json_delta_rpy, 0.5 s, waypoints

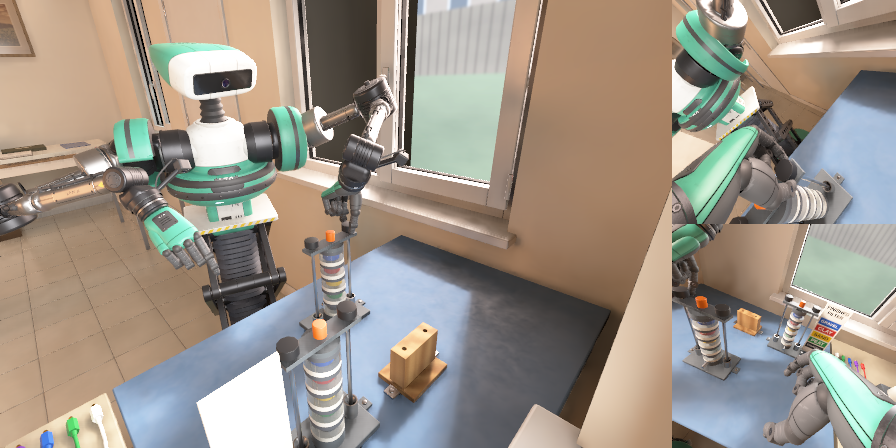R 416 -88 233, -10 31 -94, 94 34 1, 49, tips 15 3 124, 15 90 125, 6 44 75, -10 40 66, -22 39 59. L 418 238 248, 0 0 -100, 100 5 0, 14, tips 14 -27 124, 16 -68 125, 6 -45 62, -10 -42 56, -22 -42 51. Base. Camera 1095 -56 583, -85 33 -41, 38 92 -5

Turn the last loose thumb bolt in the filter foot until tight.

{"right": {"position": {"x": -0.3, "y": 0.5, "z": 0.3}, "thumb": {"thumb_x": 0.1, "thumb_y": 0.1, "thumb_z": 0.0}, "index": {"index_x": 0.0, "index_y": 0.2, "index_z": 0.0}, "middle": {"middle_x": 0.0, "middle_y": 0.0, "middle_z": 0.1}, "ring": {"ring_x": 0.0, "ring_y": 0.0, "ring_z": -0.7}, "little": {"little_x": 0.1, "little_y": 0.1, "little_z": 0.0}}, "left": {"position": {"x": -0.5, "y": 0.6, "z": -0.4}, "rotation": {"roll": -0.2, "pitch": 0.2, "yaw": -14.5}, "grip": 0.17, "thumb": {"thumb_x": -0.5, "thumb_y": 1.8, "thumb_z": 0.1}, "index": {"index_x": -0.5, "index_y": -2.4, "index_z": 0.0}, "middle": {"middle_x": 0.0, "middle_y": 0.8, "middle_z": 0.5}, "ring": {"ring_x": -0.1, "ring_y": -0.2, "ring_z": -0.1}, "little": {"little_x": 0.3, "little_y": 0.0, "little_z": -0.1}}}
